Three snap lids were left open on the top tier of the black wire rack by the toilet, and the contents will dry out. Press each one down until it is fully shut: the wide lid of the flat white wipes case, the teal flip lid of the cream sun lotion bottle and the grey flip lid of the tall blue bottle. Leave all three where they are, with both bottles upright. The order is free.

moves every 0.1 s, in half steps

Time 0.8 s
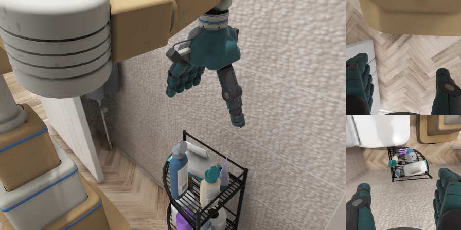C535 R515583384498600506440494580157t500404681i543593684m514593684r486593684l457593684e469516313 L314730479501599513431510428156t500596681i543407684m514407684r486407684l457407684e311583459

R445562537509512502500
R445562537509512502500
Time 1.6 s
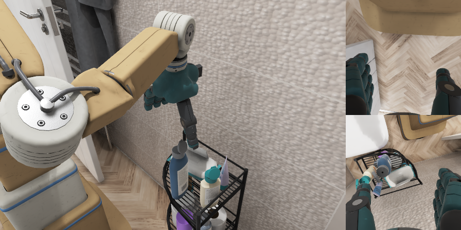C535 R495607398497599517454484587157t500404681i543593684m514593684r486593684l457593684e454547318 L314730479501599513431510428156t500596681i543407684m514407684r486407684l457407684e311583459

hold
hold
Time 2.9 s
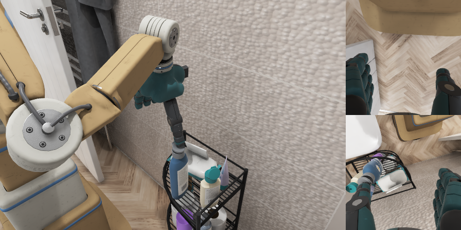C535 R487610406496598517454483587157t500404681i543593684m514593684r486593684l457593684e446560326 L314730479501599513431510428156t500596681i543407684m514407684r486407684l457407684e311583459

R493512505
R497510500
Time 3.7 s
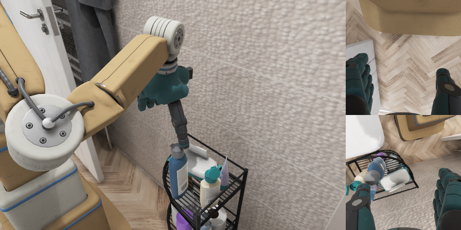C535 R492610401496599516454484587157t500403680i543593684m514593684r486593684l457593684e449555322 L314730479501599513431510428156t500596681i543407684m514407684r486407684l457407684e311583459

R569506441
R567514442
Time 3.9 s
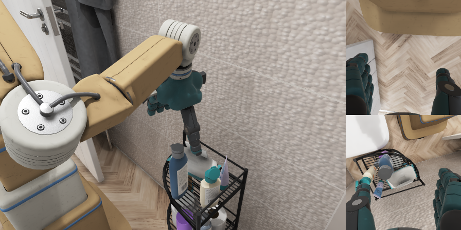C535 R500611395496598517454483587157t500403680i543593684m514593684r486593684l457593684e453548318 L314730479501599513431510428156t500596681i543407684m514407684r486407684l457407684e311583459

R564524445
R560530452
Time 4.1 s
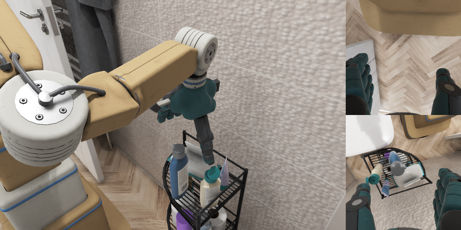C535 R507614389495598517454483587157t500403680i543593684m514593684r486593684l457593684e455544316 L314730479501599513431510428156t500596681i543407684m514407684r486407684l457407684e311583459

R540532468
R519528485
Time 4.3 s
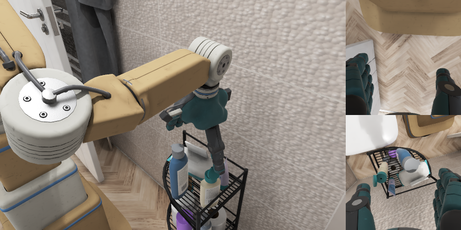C535 R512618385495598517454482587157t500403680i543593684m514593684r486593684l457593684e456545317 L314730479501599513431510428156t500596681i543407684m514407684r486407684l457407684e311583459

R506514497
R500500500
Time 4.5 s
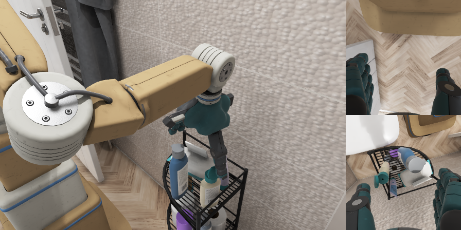C535 R514620385495598517454483587157t500403680i543593684m514593684r486593684l457593684e455546318 L314730479501599513431510428156t500596681i543407684m514407684r486407684l457407684e311583459

hold
hold
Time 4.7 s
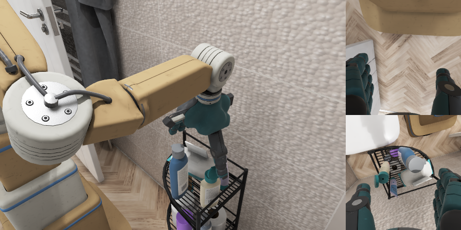C535 R514620384496598517454483587157t500403680i543593684m514593684r486593684l457593684e455546318 L314730479501599513431510428156t500596681i543407684m514407684r486407684l457407684e311583459

hold
hold
R496494502
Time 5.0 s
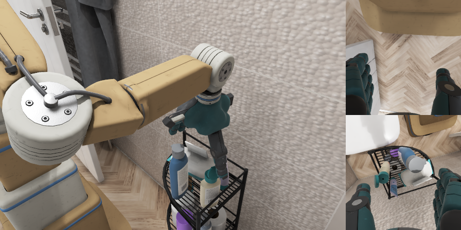C535 R514620384496598517454483587157t500403680i543593684m514593684r486593684l457593684e455546318 L314730479501599513431510428156t500596681i543407684m514407684r486407684l457407684e311583459

hold
hold
hold
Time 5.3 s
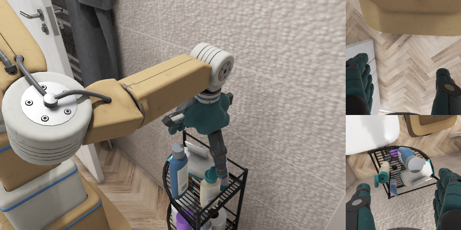C535 R513620385496598517454483587157t500403680i543593684m514593684r486593684l457593684e455546318 L314730479501599513431510428156t500596681i543407684m514407684r486407684l457407684e311583459

R492498509
R487500520
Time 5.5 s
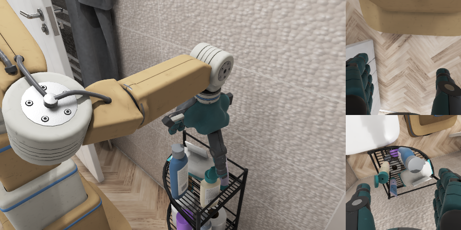C535 R513620385496598517454483587157t500403680i543593684m514593684r486593684l457593684e455547318 L314730479501599513431510428156t500596681i543407684m514407684r486407684l457407684e311583459

R484502529
R485504532500502500500
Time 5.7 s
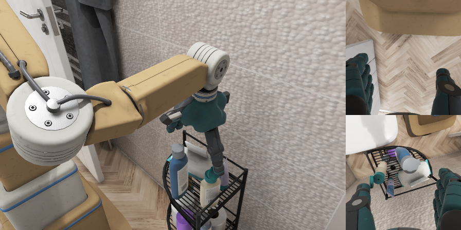C535 R511621388496598517454483587157t500403680i543593684m514593684r486593684l457593684e454549321 L314730479501599513431510428156t500596681i543407684m514407684r486407684l457407684e311583459

R484506529
R484510526
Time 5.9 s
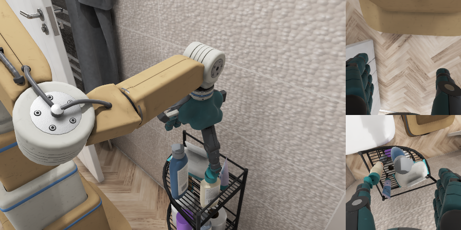C535 R510622392496599517455483587157t500403680i543593684m514593684r486593684l457593684e454552323 L314730479501599513431510428156t500596681i543407684m514407684r486407684l457407684e311583459

R488512522
R492514515
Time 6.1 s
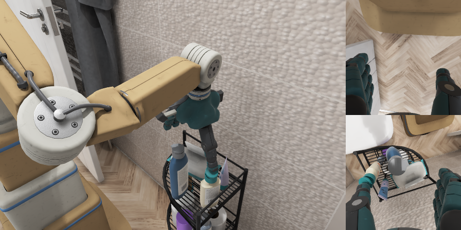C535 R509623394496598517454483587157t500403680i543593684m514593684r486593684l457593684e452555325 L314730479501599513431510428156t500596681i543407684m514407684r486407684l457407684e311583459

R493514507
R496510502
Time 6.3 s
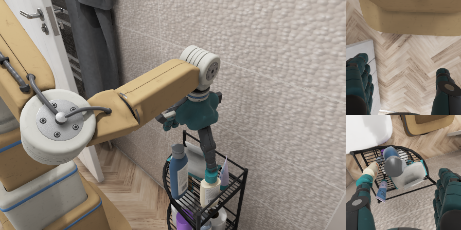C535 R508625395496598517454483587157t500403680i543593684m514593684r486593684l457593684e452557327 L314730479501599513431510428156t500596681i543407684m514407684r486407684l457407684e311583459

R499506499
R497500500
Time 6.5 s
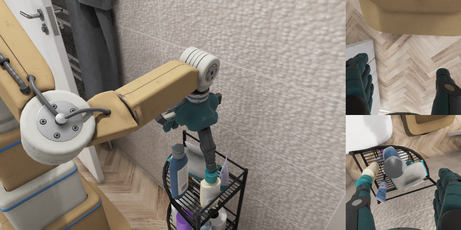C535 R508626395496599516454484587157t500403680i543593684m514593684r486593684l457593684e451557327 L314730479501599513431510428156t500596681i543407684m514407684r486407684l457407684e311583459

R495488514503496500500
R493476534506492503500
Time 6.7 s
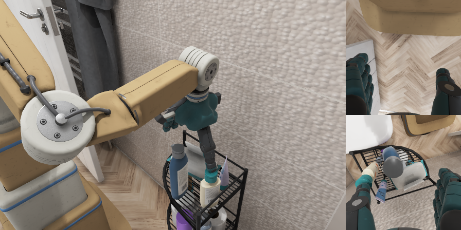C535 R508625396496599517453483587157t500403680i543593684m514593684r486593684l457593684e451558328 L314730479501599513431510428156t500596681i543407684m514407684r486407684l457407684e311583459

R491478567509488502500
R488488594510484504500
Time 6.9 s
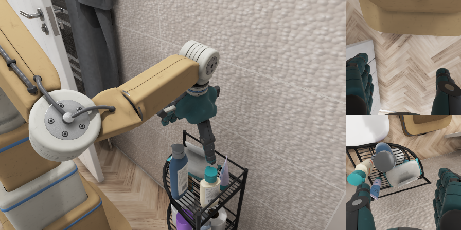C535 R507623403494598520450480584157t500403680i543593684m514593684r486593684l457593684e453560332 L314730478501599513431510428156t500596681i543407684m514407684r486407684l457407684e311583459

R487504604510484504500
R487516604512484505500
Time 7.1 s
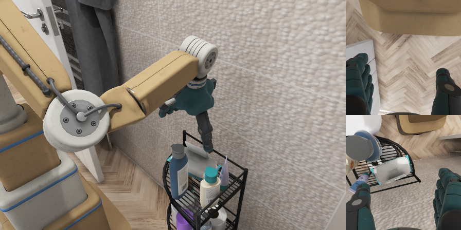C535 R506624415491597523445476580157t500403680i543593684m514593684r486593684l457593684e453564342 L314730479501599513431510428156t500596681i543407684m514407684r486407684l457407684e311583459

R484532598513482504500
R484542586511484502500
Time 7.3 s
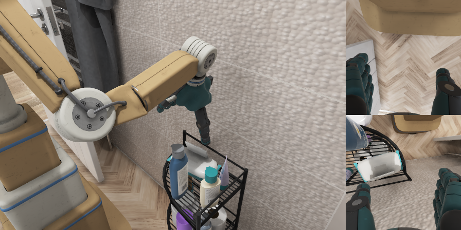C535 R504627426487596527440471575157t500403680i543593684m514593684r486593684l457593684e453568352 L314730479501599513431510428156t500596681i543407684m514407684r486407684l457407684e311583459

R486544554509488502500
R490538526507492501500
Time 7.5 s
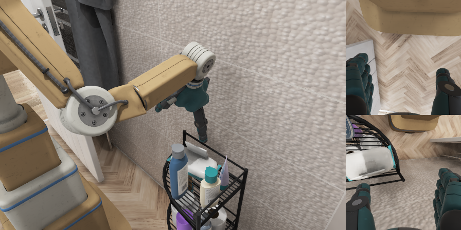C535 R503633433484594529437468570157t500403680i543593684m514593684r486593684l457593684e451571359 L314730479501599513431510428156t500596681i543407684m514407684r486407684l457407684e311583459

R495522506
hold
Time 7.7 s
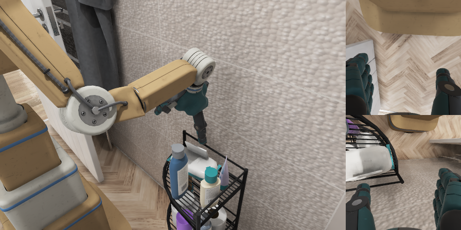C535 R502636434484594530435467569157t500403680i543593684m514593684r486593684l457593684e451571360 L314730479501599513431510428156t500596681i543407684m514407684r486407684l457407684e311583459

hold
hold
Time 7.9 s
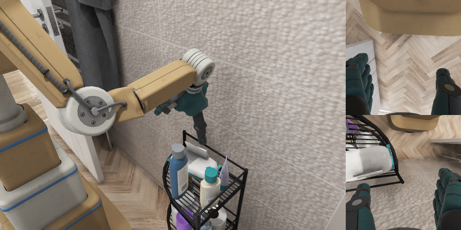C535 R502636434484594530435467569157t500403680i543593684m514593684r486593684l457593684e450571360 L314730479501599513431510428156t500596681i543407684m514407684r486407684l457407684e311583459

hold
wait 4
R491502492
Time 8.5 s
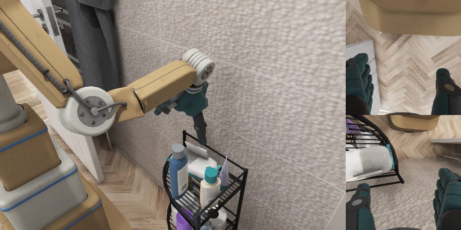C535 R502636434484594530436467569157t500403680i543593684m514593684r486593684l457593684e450571360 L314730479501599513431510428156t500596681i543407684m514407684r486407684l457407684e311583459

R482508487500498500500
R478514483
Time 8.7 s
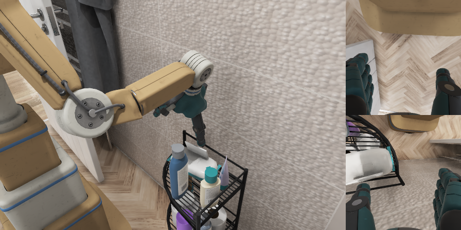C535 R501637433484594530435467569157t500403680i543593684m514593684r486593684l457593684e449572358 L314730479501599513431510428156t500596681i543407684m514407684r486407684l457407684e311583459

R478516483
R481518480
